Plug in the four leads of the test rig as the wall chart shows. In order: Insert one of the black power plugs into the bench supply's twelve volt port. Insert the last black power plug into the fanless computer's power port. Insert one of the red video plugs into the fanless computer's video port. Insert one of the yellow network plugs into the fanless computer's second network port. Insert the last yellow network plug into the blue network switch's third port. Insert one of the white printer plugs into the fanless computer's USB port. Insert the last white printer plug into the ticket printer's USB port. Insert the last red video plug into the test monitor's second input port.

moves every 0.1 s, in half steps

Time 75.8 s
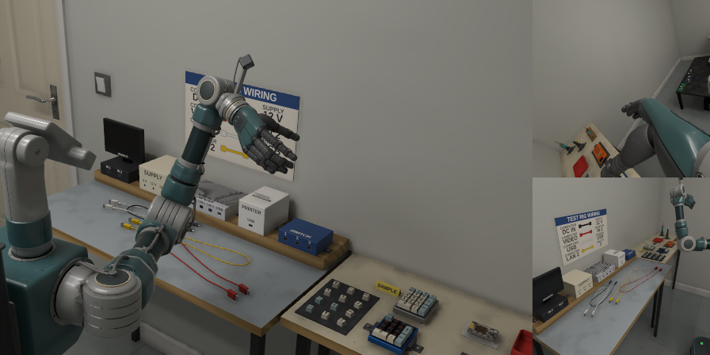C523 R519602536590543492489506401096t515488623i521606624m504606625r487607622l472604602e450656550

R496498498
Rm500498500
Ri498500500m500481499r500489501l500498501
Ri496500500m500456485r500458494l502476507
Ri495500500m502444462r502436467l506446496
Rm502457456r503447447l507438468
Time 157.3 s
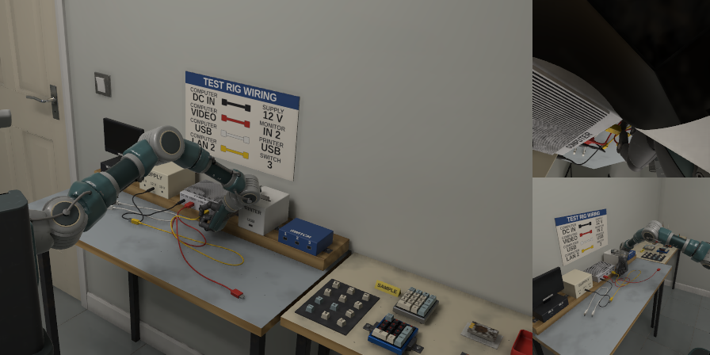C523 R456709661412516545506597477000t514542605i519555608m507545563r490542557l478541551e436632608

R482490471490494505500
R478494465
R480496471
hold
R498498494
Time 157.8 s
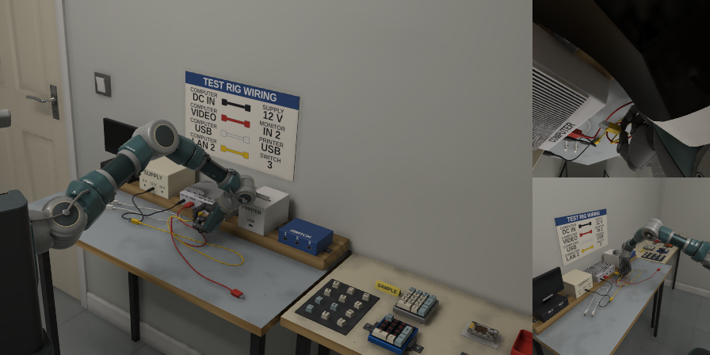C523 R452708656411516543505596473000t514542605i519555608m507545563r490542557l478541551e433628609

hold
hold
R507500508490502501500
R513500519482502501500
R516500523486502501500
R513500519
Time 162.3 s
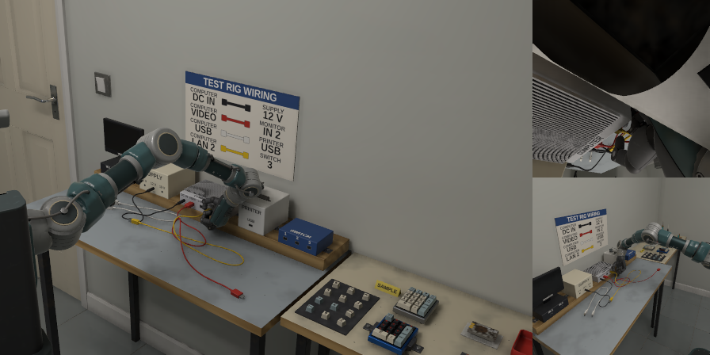C523 R459708666416522550506595468011t518529606i518565607m506543571r490540564l479539558e435634609

R515494487t500499500i500501500m500500504r500500502
R526490474i500498500r500500501
R535484461t499502499
R529472452
R512458445e505476490
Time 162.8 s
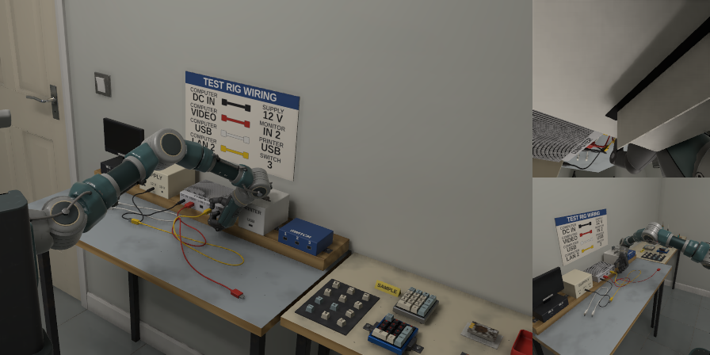C523 R466705659416522549506594468012t517528606i517566608m506543574r490540566l478539560e438633607

R494446440e487456493
R484442439e478452496
R485454453
R490470469
R495484484
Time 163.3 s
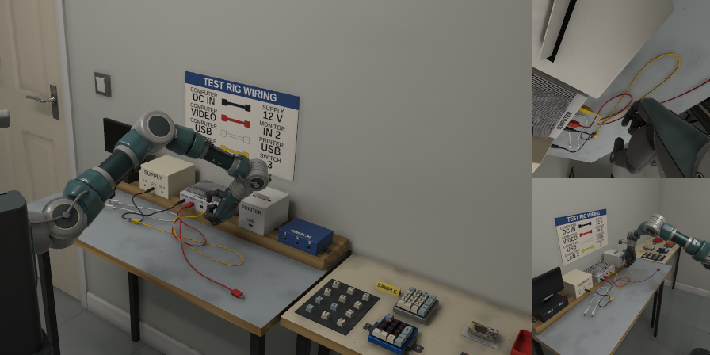C523 R464693646416522549506595468012t517528606i517566608m506543574r490540566l478539560e431622606

hold
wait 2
R500500496
hold
R502502494
R503504492498502498500e502514506
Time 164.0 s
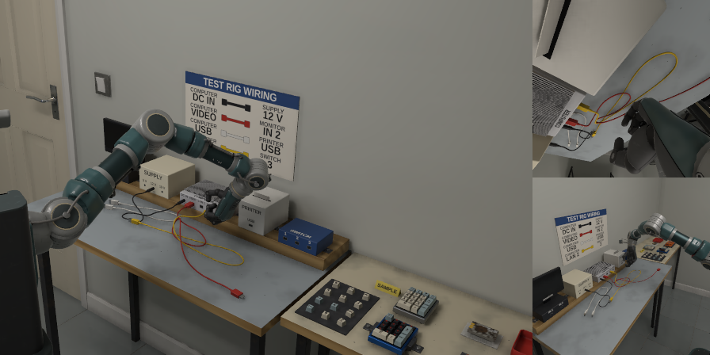C523 R464693646415522548506595468012t517528606i517566608m506543574r490540566l478539560e431622606

R507508487496506496500e497516510
R509508485496506494500e495516510
R511510483498506494500e495522512
R515512481497508492500e493524515
R517514479495510490500e491524515
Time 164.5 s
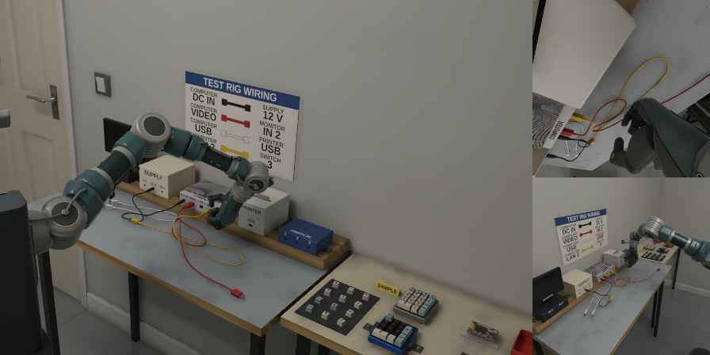C523 R467696643419528552509593464012t517528606i517566608m506543574r490540566l478539560e428625610

R520512477495512488500e493526515
R524512474495512488500e491534517
R528510472495512484500e489538519
R530508468495512482500e485540519
R534504466495512480500e485546519
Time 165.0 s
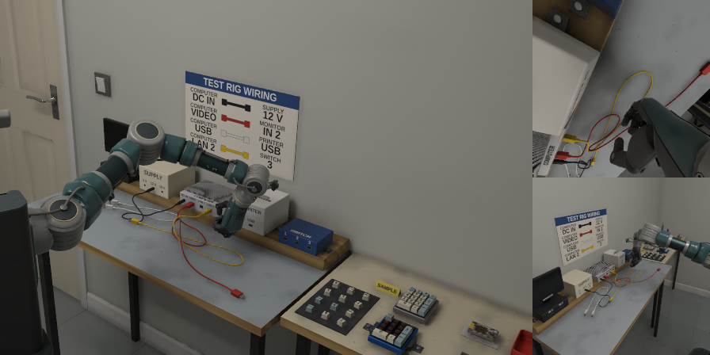C523 R473699637429538558515590459012t517528606i517566608m506543574r490540566l478539560e424633615

R538502465496512476500e489546517
R540496463496512474500e491548515
R542490463498512470500e489556515
R542484463498510468500e491560513
R542478465498508464500e489564511
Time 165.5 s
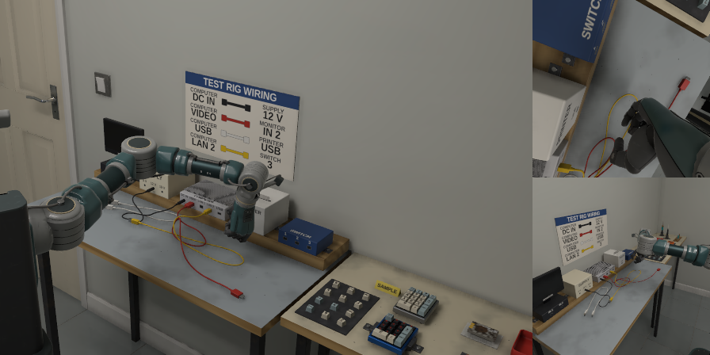C523 R486699628449557564533582453012t517528606i517566608m506543574r490540566l478539560e420646619

R542470465497506462500
R540464467497502460500
R538456471497500458500
R533448478497496454500
R527442482497492452500e513632487
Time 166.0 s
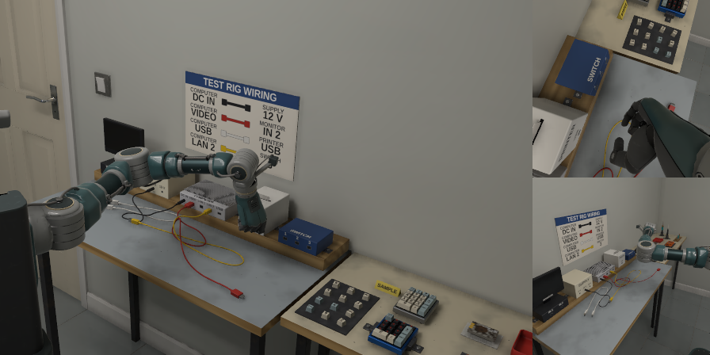C523 R496691621472572563557566451012t517528606i517566608m506543574r490540566l478539560e415654621

R519440489495490452500e526660476
R518432493492484446500e530644468
R506426500492480446500e522598468
R492430507493478450500e516572471
R485432515491476453500e518564469
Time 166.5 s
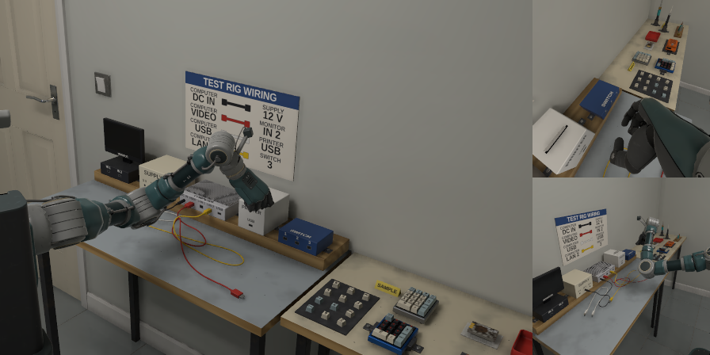C523 R501674620501583556587526459012t517528606i517566608m506543574r490540566l478539560e420684615

R478432528491472451500e522560464
R467430542491468451500e527556460
R454426559492466448500e531548458
R439426576495462450500e537540457
R418434594495456452500e541530457
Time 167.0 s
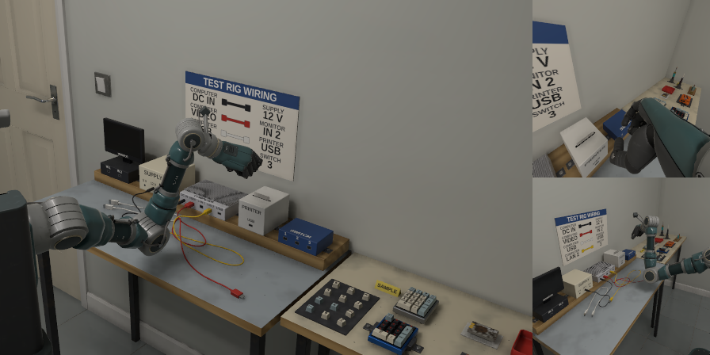C523 R492655634524582553597480487012t517528606i517566608m506543574r490540566l478539560e428697604

R399450605495450456500e541522459
R379472611493446462500e541514461
R365498608490444471500e542508463
R358526598486446477500e540502465
R357554582481448483500e536500467
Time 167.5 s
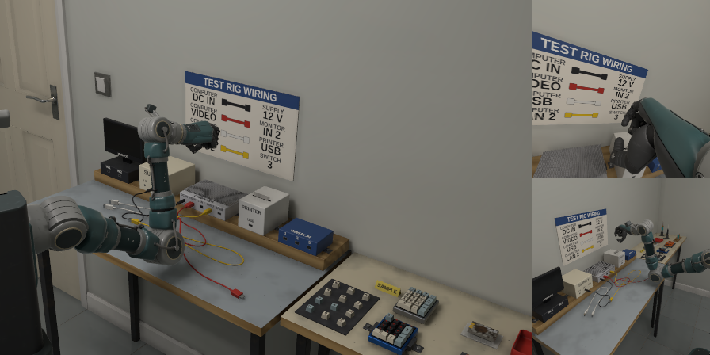C523 R460652662523579557581452534012t517528606i517566608m506543574r490540566l478539560e440700594

R362576564477450490500e534498468
R373590543476454496500e530496472
R385600524472460498500e528496474
R400602509472466500500e525494478
R416598498472472502500e521494481
